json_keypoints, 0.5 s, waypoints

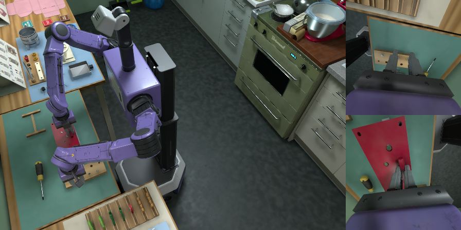R 410 25 110, 0 0 -100, -100 0 0, 12. L 442 330 140, 0 0 -100, 100 0 0, 30. Base. Camera 318 988 1309, -28 -54 -79, -90 44 1
{"right": {"points": [409.8, 24.6, 230.0, 425.6, 25.0, 110.0, 394.0, 24.9, 110.0]}, "left": {"points": [441.9, 329.9, 260.2, 466.9, 330.0, 140.1, 416.7, 330.0, 140.2]}, "base": [0.0, 0.0, 0.000]}

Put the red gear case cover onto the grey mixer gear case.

{"right": {"points": [409.5, 23.6, 228.1, 419.9, 24.1, 108.1, 399.9, 24.0, 108.1]}, "left": {"points": [441.6, 330.0, 260.2, 466.6, 330.1, 140.2, 416.4, 330.1, 140.3]}}
